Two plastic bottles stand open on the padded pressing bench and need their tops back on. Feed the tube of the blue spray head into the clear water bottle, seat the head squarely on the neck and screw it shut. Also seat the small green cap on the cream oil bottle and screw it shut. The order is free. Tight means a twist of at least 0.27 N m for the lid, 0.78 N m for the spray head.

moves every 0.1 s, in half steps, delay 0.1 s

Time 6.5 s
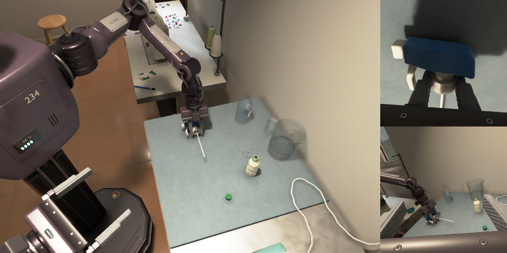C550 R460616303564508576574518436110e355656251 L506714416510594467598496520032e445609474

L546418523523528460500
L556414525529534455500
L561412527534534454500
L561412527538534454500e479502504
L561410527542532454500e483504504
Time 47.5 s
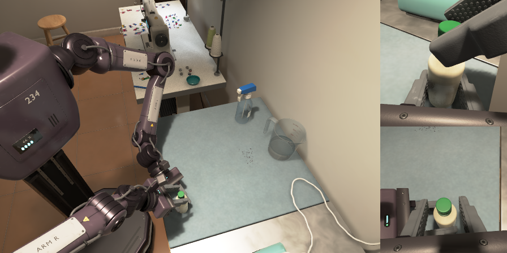C550 R492692335564567538553498415043e412608252 L494712332559542431424500435038e470642442

R487468494473478507500
R492470497461468510500
R496478500454458513500
R500490502452452515500
R500500502454448517500
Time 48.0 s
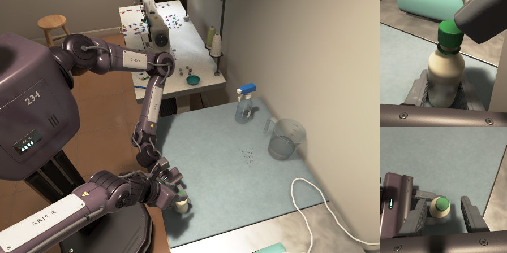C550 R491685334550581531573480434048e417593259 L494712332559542431424500435038e470643442

R500506500458446519500
R500506498461446520500
R498506500463444522500
R498506500467444524500
R498506500473448525500e526500588
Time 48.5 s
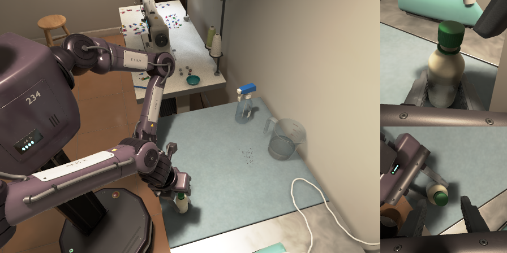C550 R491687334521597513597480489048e427582281 L494712332559542431424500435038e470643442

R498504500479454522500e524520571
R496502500486468517500
R494500497493482509500e510516535
R496498498498492504500
hold
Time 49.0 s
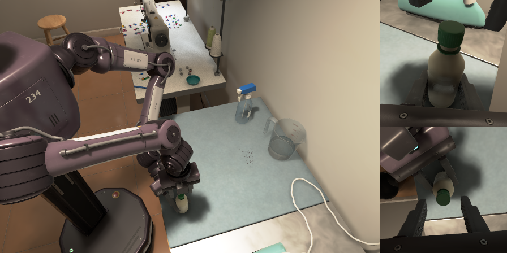C550 R492688334501600500596499527048e432584298 L494712332559542431424500435038e470643442

L498498500
hold
R496500500
R496510500e504516498
R496522498e508532497
R496526498e508536497
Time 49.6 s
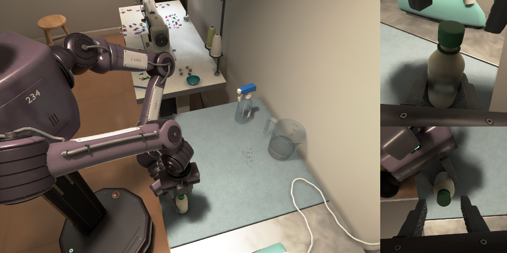C550 R491689334500600500596500528048e432586298 L494712332559542431424500435038e470643442

R496522498500498500500e506530499
R496512500
hold
hold
R496498500500500500492
